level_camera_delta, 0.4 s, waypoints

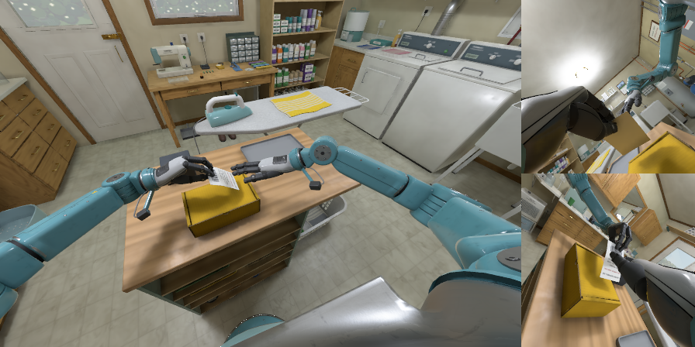R 5 436 369, -30 95 5, -94 -31 16, 29, tips 56 104 74, 27 143 97, 4 153 102. L -153 375 357, 79 54 30, -50 84 -20, 0, tips 15 -42 124, 20 -52 125, 4 -54 124. Base. Head -20 46. Camera 557, 0 72 69, 100 0 0

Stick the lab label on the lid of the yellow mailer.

R494524497500500500501t500501500i500500500m500500500 L496545489501507499500t501493497i500507497m500504498 B500500500
